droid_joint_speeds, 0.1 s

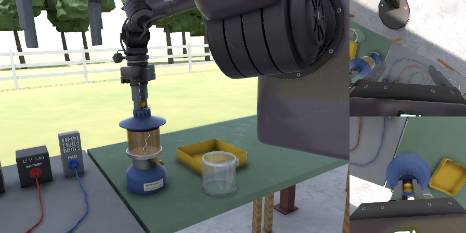R joints 122 5 -129 71 -66 41 -33, 575 -60 274, 0 0 -100, 12 -99 0, 23. L joints -9 146 35 106 -84 57 133, 404 263 467, 0 0 -100, 0 100 0, 110. Torso joints 825. Base. Camera -54 536 452, 62 -75 -25, -78 -63 -4

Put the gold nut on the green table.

[0.09, 0.02, -0.02, 0.09, 0.04, 0.01, -0.09, 0.88, 0.01, -0.01, 0.00, 0.01, -0.01, 0.00, 0.01, 0.00, 0.000, 0.000, 0.000, 0.00]
